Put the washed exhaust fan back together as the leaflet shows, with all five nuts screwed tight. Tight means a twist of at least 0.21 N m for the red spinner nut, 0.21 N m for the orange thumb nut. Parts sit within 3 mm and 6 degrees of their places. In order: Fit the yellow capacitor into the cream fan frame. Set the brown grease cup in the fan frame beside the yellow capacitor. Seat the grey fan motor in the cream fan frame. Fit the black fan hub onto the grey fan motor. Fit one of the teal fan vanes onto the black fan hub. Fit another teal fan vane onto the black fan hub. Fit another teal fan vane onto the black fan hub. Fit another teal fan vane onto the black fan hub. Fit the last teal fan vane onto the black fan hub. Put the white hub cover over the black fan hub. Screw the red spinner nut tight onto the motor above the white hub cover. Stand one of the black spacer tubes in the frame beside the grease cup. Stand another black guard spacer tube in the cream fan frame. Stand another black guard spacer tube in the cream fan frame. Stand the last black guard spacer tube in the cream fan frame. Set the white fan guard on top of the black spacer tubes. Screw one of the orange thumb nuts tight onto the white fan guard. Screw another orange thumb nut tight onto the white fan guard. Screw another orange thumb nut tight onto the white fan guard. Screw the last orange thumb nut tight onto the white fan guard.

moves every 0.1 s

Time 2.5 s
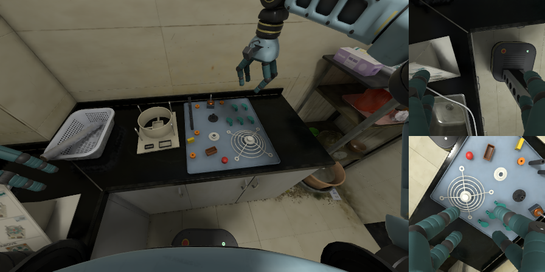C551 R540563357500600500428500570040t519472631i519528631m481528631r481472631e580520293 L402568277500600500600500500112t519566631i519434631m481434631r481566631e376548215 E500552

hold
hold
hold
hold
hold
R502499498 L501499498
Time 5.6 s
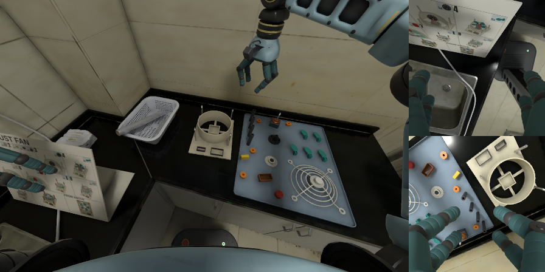C552 R540563357500600500428500570040t519472631i519528631m481528631r481472631e581520293 L402567277500600500600500500112t519566631i519434631m481434631r481566631e376548214 E500552

R502500496500506500500
R502502494500513500500
R503510489500523500500
R505520485500532500500
R506533480500542500500e522502490
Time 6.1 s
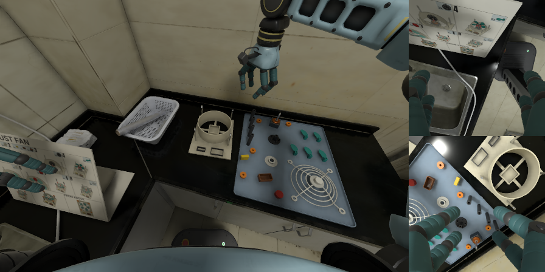C552 R541568353500600500452500588040t519472631i519528631m481528631r481472631e584520292 L402567277500600500600500500112t519566631i519434631m481434631r481566631e376548214 E500552

R507543477500550500500e523502489
R508550475500555501500e522504490
R508553474500557501500e521506491
R508555474500558501500e518507492
R507557474500558501500e517512495
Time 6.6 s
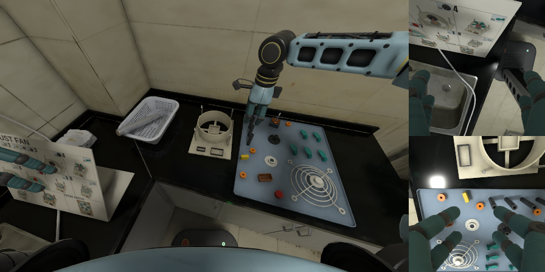C552 R544591343500600500533499594040t519472631i519528631m481528631r481472631e594522287 L402567277500600500600500500112t519566631i519434631m481434631r481566631e376548215 E500552

R507559474500559501500e518521498
R507560474499558501500e518528500
R507563474499558501500e518534501
R507563475500556500500e514534502
R506558478500549500500e513534501
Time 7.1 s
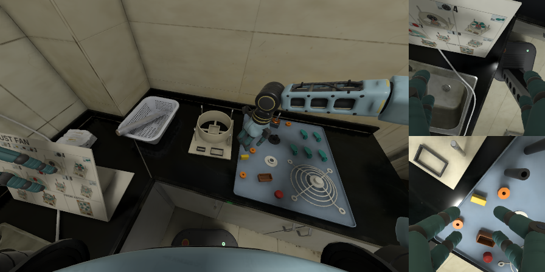C552 R546618332500600500594500535040t519472631i519528631m481528631r481472631e601533287 L402567277500600500600500500112t519566631i519434631m481434631r481566631e376548215 E500552

R505551482500539500500e508531502
R503540488500524500500e503522503
R502529493501512500500
R501516497
hold
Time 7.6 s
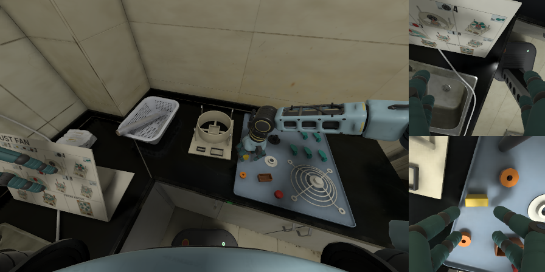C552 R547632329500600500600500507040t519472631i519528631m481528631r481472631e603543288 L402568277500600500600500500112t519566631i519434631m481434631r481566631e376548214 E500552

hold
R501499499500500500500
hold
R500500500
R500504500
R500509500
R501516500
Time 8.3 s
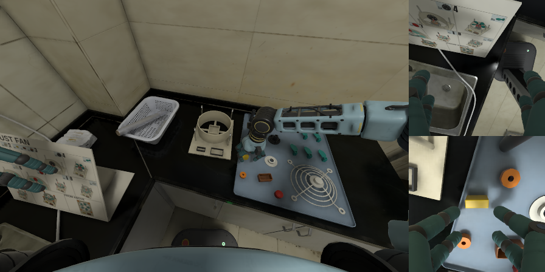C552 R547634329500600500600500507040t519472631i519528631m481528631r481472631e602543289 L402568277500600500600500500112t519566631i519434631m481434631r481566631e376548214 E500552

R501521499
R500519499e498515503
R500514499e500514501
Re501510500
hold
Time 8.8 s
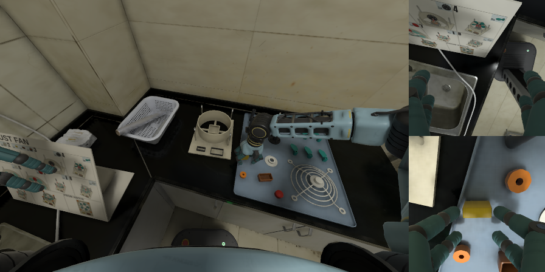C552 R547641329500600500600500507040t519472631i519528631m481528631r481472631e601548290 L402567277500600500600500500112t519566631i519434631m481434631r481566631e376548215 E500552

hold
hold
hold
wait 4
Rt500505500i500495500m500495500r500505500
hold
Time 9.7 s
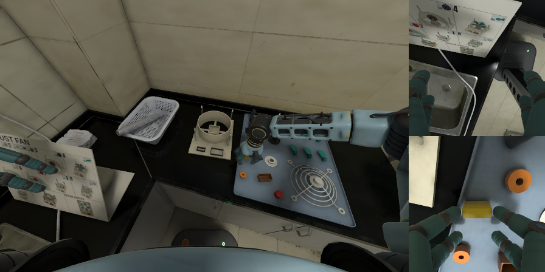C552 R547641329500600500600500507039t519473631i519528631m481528631r481472631e602549290 L402568277500600500600500500112t519566631i519434631m481434631r481566631e376548214 E500552

Rt500505500i500495500m500495500r500505500
Rt500501500i500499500m500495500r500505500
Rt500505499i500492498m500493498r500507498
Rt500515495i500477492m500480492r500520492
Rt500523490i500465483m500469484r500531484
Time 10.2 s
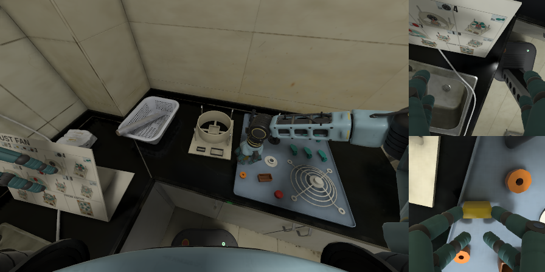C552 R547641329500600500600500507030t519477631i519524631m481511627r481489627e602549290 L402568277500600500600500500112t519566631i519434631m481434631r481566631e376548214 E500552

Rt500524490i500464482m500473485r500527485
R500494500i500464483m500484492r500516492
R500485500t500521492i500466485m500488494r500512494
R493476501500501500500t500520493i500468486m500489495r500511495
R482470503500503500500t500518494i500470488m500491496r500509496
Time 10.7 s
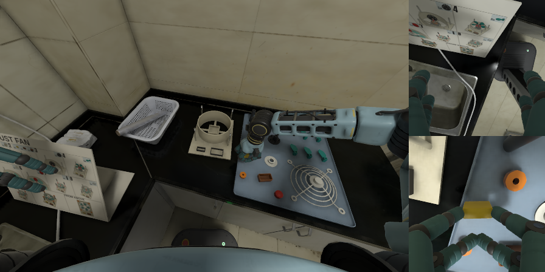C552 R546636329500600500600500506030t519478630i519524631m481506625r481495625e602547289 L402568277500600500600500500112t519566631i519434631m481434631r481566631e376548214 E500552

R464469507500505500500t500517495i500472489m500492497r500508497
R447471511500507500500t500516495i500474490m500494497r500506497e462489524
R434475514500509500500t500515495i500475491m500495498r500505498e450490528
R426480516500510501500t500514496i500477492m500496498r500504498e441494528
R425486516500510501500t500513496i500478493m500497499r500502499
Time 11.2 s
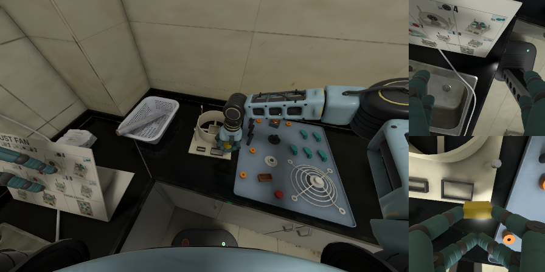C552 R521625335501600500600499494030t519478631i519524631m481506626r481494626e586543299 L402567277500600500600500500112t519566631i519434631m481434631r481566631e376548214 E500552

R425493515500509501500i500479493m500498499
R433501513501508501500r500501499
R444510511501507501500t500512497i500480494m500499500
R462517507501505501500r500501500
R480521504501503501500
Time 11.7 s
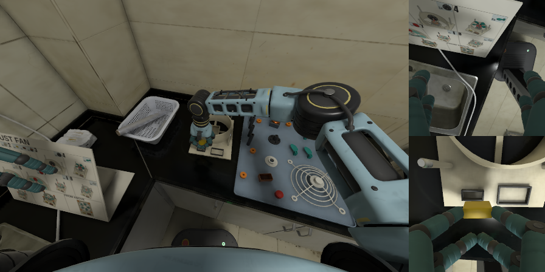C552 R497626340501600499599499484030t519478631i519524631m481507627r481493626e561548304 L402568277500600500600500500112t519566631i519434631m481434631r481566631e376548214 E500552

R494519501
Rt500511497i500481494m500500499r500501500
Rt500510497i500482495m500501500r500499500
R501501499i500483495
Rm500501500
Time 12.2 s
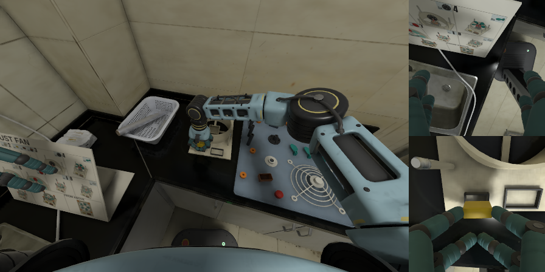C552 R495631341500600500599500483031t519478631i519524631m481508627r481492627e558552305 L402567277500600500600500500112t519566631i519434631m481434631r481566631e376548214 E500552

hold
R501501500i500482495
R501504500501501500500t500511497i500481494m500499500r500501500
R500508500i500480494m500498500r500502500e495502500
R500512500500501500500e494505500
R501512500i500481494e494506500
